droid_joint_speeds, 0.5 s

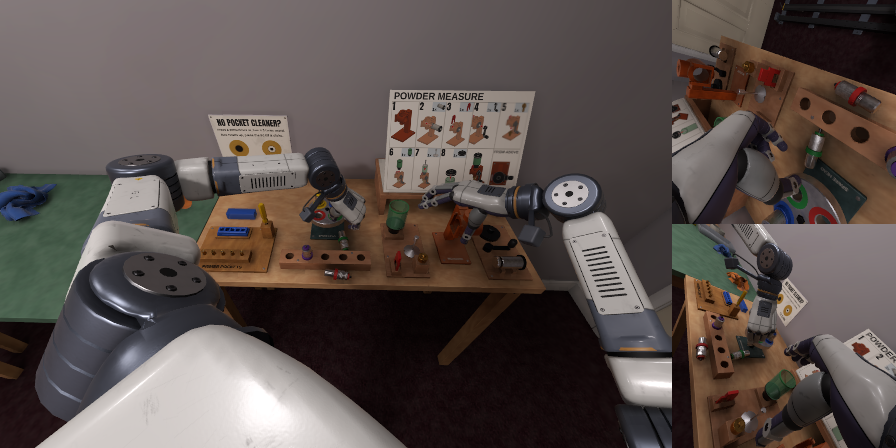R joints 58 1 -46 68 82 -69 -47, 577 148 1056, -1 34 -94, -1 94 34, 96, tips 15 -12 123, 21 106 124, 4 106 125, -13 107 122, -28 104 102. L joints 44 71 -57 104 72 -57 -46, 513 389 933, 20 43 -88, -38 86 33, 22, tips 15 -21 124, 15 -72 125, 6 -43 74, -10 -41 65, -22 -39 59. Torso joints 773. Base. Head 42 47. Camera 109 53 1484, 51 46 -73, 67 -74 0

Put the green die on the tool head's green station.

[0.00, 0.00, 0.00, 0.00, 0.00, 0.00, 0.00, 0.00, 0.000, 0.000, 0.000, 0.000, 0.000, 0.000, 0.000, 0.000, 0.000, 0.000, 0.000, 0.000, 0.000, 0.000, 0.000, -0.10, 0.01, -0.01, 0.10, -0.28, 0.14, 0.42, 0.77, 0.000, 0.000, 0.000, 0.000, 0.000, 0.000, 0.000, 0.000, 0.000, 0.000, 0.000, 0.000, 0.000, 0.000, 0.000, 0.000, 0.000, 0.000, 0.000, 0.00, 0.00]
